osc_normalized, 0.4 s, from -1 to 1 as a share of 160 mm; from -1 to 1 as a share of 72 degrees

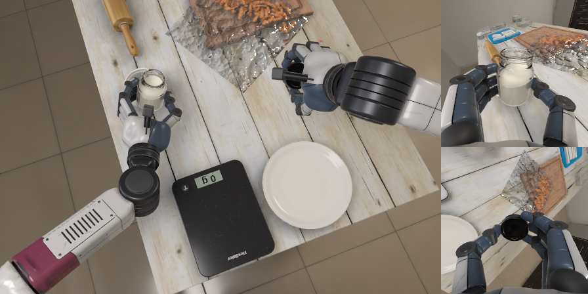R 676 -218 225, 59 3 -81, 76 -37 54, 43, tips 0 -31 144, 23 20 146, 0 30 146, -23 19 146. L 794 48 115, 91 -31 -29, -39 -88 -28, 52, tips 0 35 144, 23 -35 146, 0 -34 146, -23 -33 146. Camera 407 28 830, 30 -10 -95, -35 -94 -1

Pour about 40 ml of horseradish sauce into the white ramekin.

[0.000, 0.000, 0.000, 0.000, 0.000, 0.000, 0.55, 0.000, 0.000, 0.000, 0.000, 0.000, 0.000, 0.000, 0.000, 0.000, 0.000, 0.000, 0.000, 0.158, 0.266, -0.041, 0.189, 0.038, 0.067, 0.41, 0.000, 0.000, 0.000, 0.000, 0.000, 0.000, 0.000, 0.000, 0.000, 0.000, 0.000, 0.000]
